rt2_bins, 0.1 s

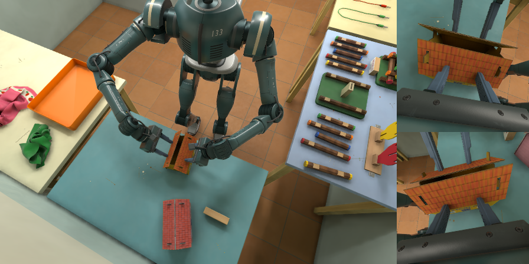R 519 -57 96, 0 64 -77, 100 0 0, 57. L 517 50 100, 0 -65 -76, -100 1 -1, 55. Base. Camera 765 184 945, -39 -14 -91, -27 96 -3

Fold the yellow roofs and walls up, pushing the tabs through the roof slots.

0 128 130 129 127 128 128 122 128 128 128 128 128 128 127 128 128 128
